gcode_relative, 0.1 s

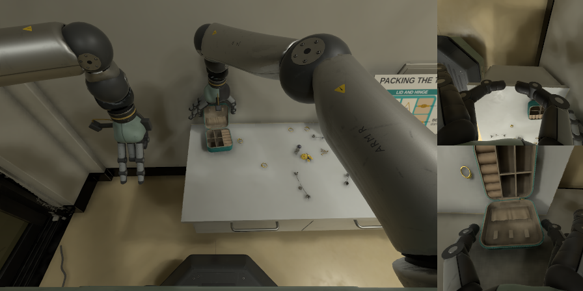R 704 9 94, 15 2 -99, -13 99 0, 112, tips 0 -66 145, 23 102 129, 0 64 147, -23 98 133. L 477 227 132, 1 0 -100, 100 -1 1, 14, tips 0 17 129, 23 -103 129, 0 -15 131, -23 -103 129. Base. Head 0 50. Camera 131 1 579, 64 0 -77, 0 -100 0

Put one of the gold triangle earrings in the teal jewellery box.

T1 G91 G1 X0.0 Y0.0 Z0.0 A0.0 B0.0 C0.0 S111.8
T2 G91 G1 X0.0 Y0.0 Z0.0 A0.0 B0.0 C0.0 S14.1
